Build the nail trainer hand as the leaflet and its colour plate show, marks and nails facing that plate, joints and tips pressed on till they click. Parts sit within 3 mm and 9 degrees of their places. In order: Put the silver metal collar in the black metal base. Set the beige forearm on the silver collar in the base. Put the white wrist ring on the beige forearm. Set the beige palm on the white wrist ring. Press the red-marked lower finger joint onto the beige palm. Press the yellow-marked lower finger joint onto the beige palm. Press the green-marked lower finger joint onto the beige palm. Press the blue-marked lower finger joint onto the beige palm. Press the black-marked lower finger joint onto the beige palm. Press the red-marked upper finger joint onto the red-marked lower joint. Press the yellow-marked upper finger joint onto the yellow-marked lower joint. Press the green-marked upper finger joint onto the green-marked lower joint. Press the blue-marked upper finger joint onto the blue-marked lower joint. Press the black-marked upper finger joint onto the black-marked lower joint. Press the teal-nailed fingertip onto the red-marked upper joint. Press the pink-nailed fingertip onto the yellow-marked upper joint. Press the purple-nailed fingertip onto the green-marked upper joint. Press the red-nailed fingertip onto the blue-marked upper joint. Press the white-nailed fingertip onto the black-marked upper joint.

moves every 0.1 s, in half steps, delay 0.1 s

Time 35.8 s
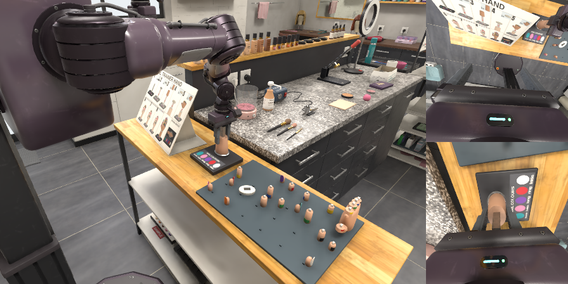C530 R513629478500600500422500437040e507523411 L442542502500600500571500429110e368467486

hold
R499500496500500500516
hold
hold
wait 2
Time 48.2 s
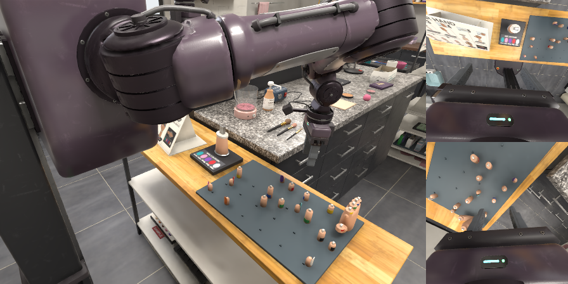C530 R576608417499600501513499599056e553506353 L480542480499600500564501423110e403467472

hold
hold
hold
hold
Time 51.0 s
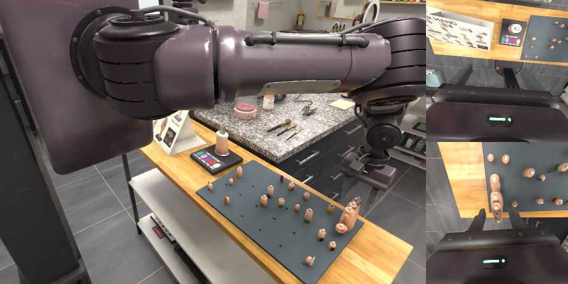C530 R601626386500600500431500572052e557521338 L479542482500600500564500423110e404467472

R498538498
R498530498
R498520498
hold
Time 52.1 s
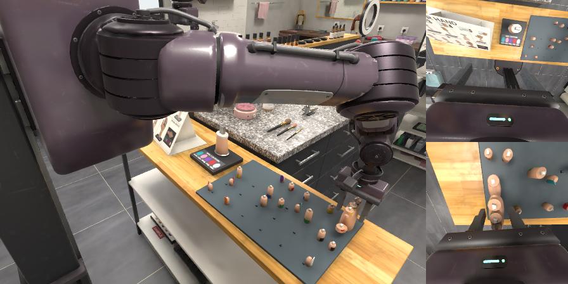C530 R601635386500600500431500572052e556525340 L479542482500600500564500423110e404467472

hold
R496498499500500500460
R496498499500500500466
hold
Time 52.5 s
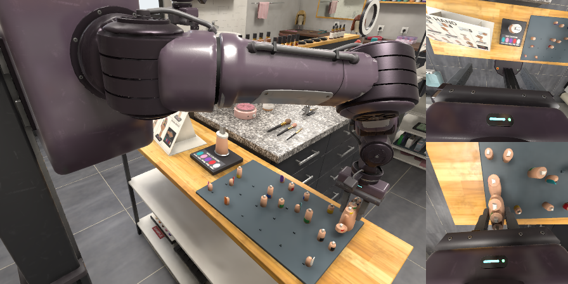C530 R601635386500600500431500572034e556525340 L479542482500600500564500423110e404467472

R498480498
R498446498
R490416512502510500500
R472400532500524500500
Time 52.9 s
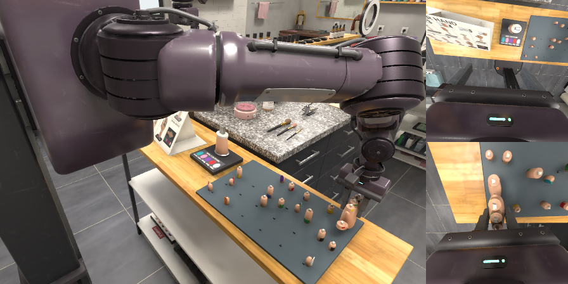C530 R601627387500600500432500573034e557520337 L479542482500600500564500423110e404467472

R455408556500542500500
R441434582500558500500
R432454596498568502500
R429458599498570502500e488492572
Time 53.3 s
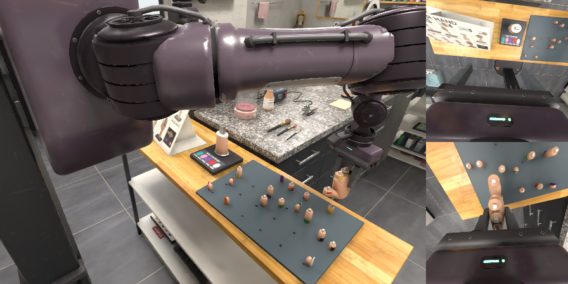C530 R591611401500600500462500592034e556515342 L479542481500600500564500423110e404467472

R428458597500572500500e483480575
R430456594500572500500e476470581
R429456592500572500500e469470586
R430456594500572500500e460472592
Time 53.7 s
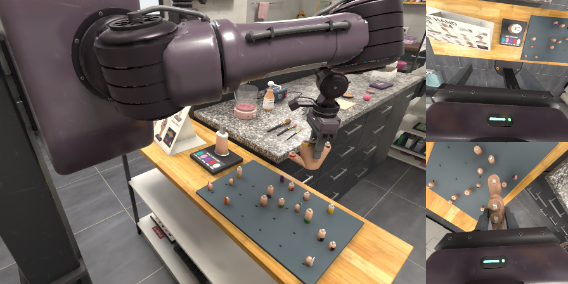C530 R576602423500600500515500599034e552509358 L479542482500600500564500423110e404467472

R430460594500570500500e452476592
R434460594500570500500e443476590
R440462584500564500500e441486582
R447466570502554500500e444494573
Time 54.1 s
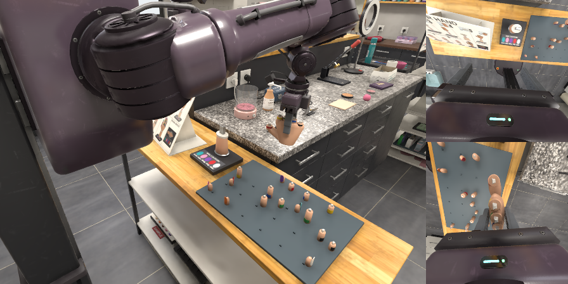C530 R562593444500600500564500577034e541504376 L479542482500600500564500423110e404467472

R458474552502542500500e449496560
R472480534500530500500
R485488517502518500500
R493496504
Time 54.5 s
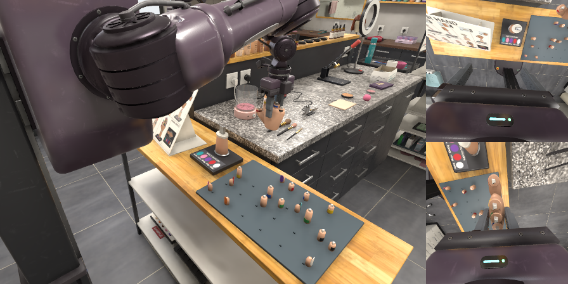C530 R554588456500600500583500556034e533503385 L478542482500600500564500423110e404467472

R499498494500502500500
R499498494
hold
hold
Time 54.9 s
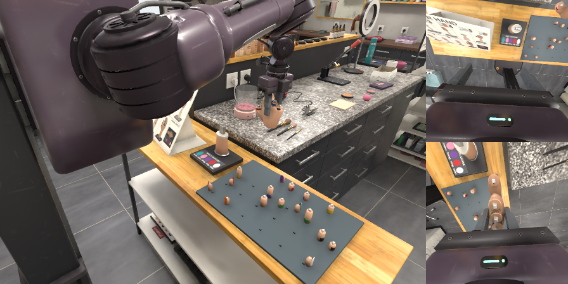C530 R554588456500600500584500554034e533503385 L479542482500600500564500423110e404467472

hold
R499498494
R500498492
hold
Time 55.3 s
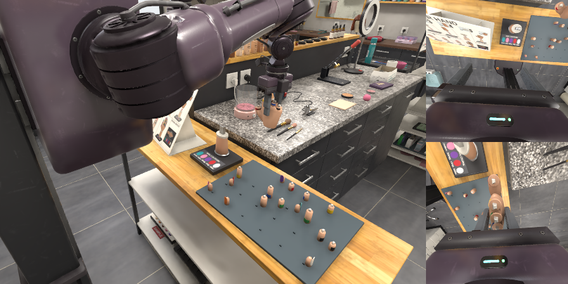C530 R553588456500600500584500554034e533503385 L479542482500600500564500423110e404467472

hold
R499498494
hold
hold
B498507503
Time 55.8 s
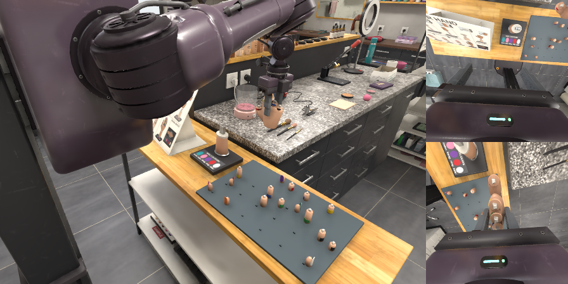C530 R554588456500600500584500554034e533503385 L479542482500600500564500423110e404467472

B494520509
B490532514
B487540518
B486544521
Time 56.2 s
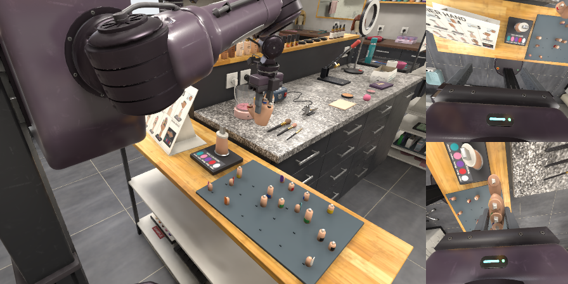C530 R540588467500600500582500558034e521503395 L464542490499600500567500425110e388467478

B487543520
B489535516
B493523511
B497510505
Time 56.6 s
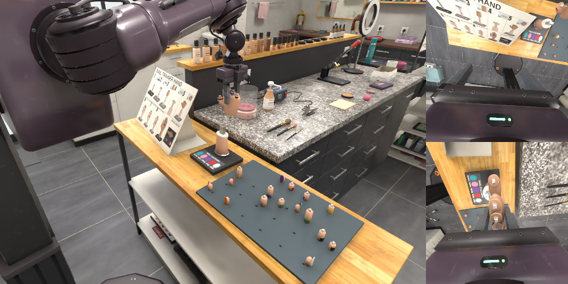C530 R518588483501600499579500562034e506503409 L441543502501600499570499429110e370467485

hold
hold
hold
hold
